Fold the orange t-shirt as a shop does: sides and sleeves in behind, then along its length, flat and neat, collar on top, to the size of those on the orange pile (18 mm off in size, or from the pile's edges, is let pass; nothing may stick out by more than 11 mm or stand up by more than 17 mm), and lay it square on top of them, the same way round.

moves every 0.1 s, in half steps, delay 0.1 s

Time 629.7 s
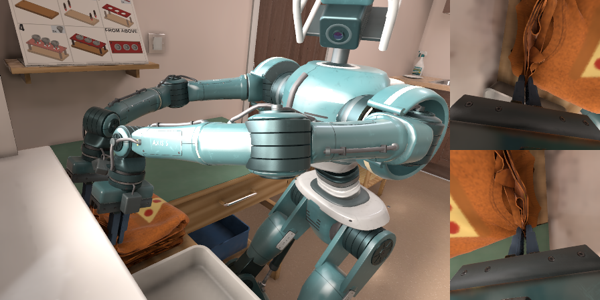C523 R425610398482597483429476434007e465552476 L450611371483597483570524567005e521537342

R489512494497500503500 L490510492497500503500
R489512494497500503500 L489510494497500503500
R491510492 L491510494497500503500
R491508494497500503500 L491510492497500503500
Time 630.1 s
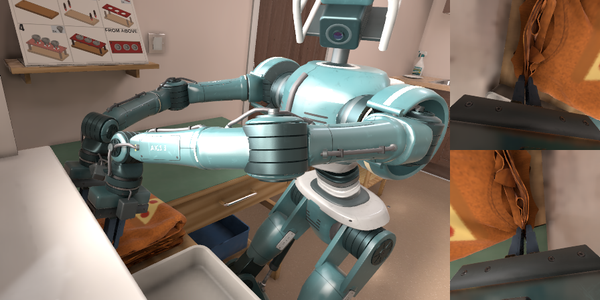C523 R423613397480596482430473434007e465553474 L448613370480596482570527566005e521539343

R491508494 L491510494
R491510494497500503500 L491508494498500502500e496500507
R493510494497498503500 L493508494495500503500e496496507
R493508496 L493506496
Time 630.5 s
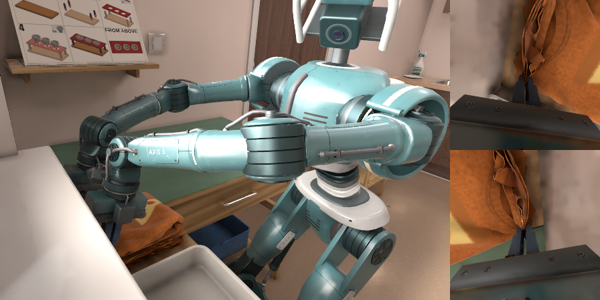C523 R421615395479596480430471435007e465554473 L446615368479596480570529565005e520540344

R495506497498500502500 L495506497
R497506495 L497504497500500502500
R497504497 L498504498
R496502499500500502500
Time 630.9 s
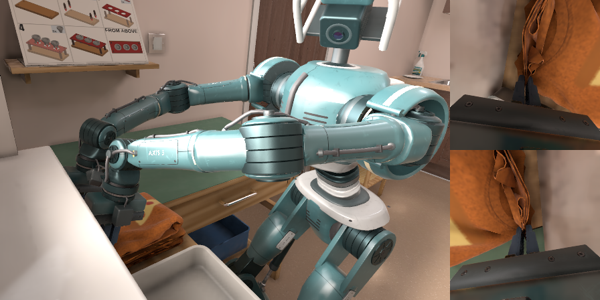C523 R420615395478595479431469435007e465555473 L446616368477595479570531565005e520540345

R498502500
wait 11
L498502500
hold
R498502498500500500517 L498502500500500500519
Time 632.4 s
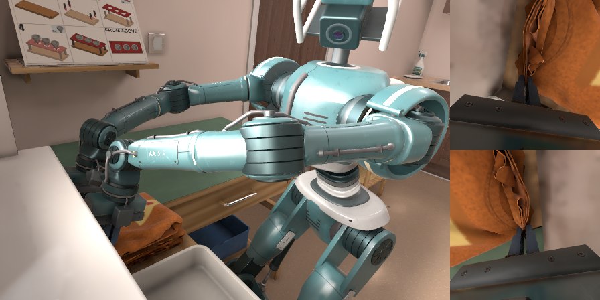C523 R420615395477595479431469435007e465555473 L445616368477595479570531565005e520540344

R497504497 L497502497
R497504495 L493502494500498500500
R495500495 L493498494
R495498495500502502500 L493496494498500502500
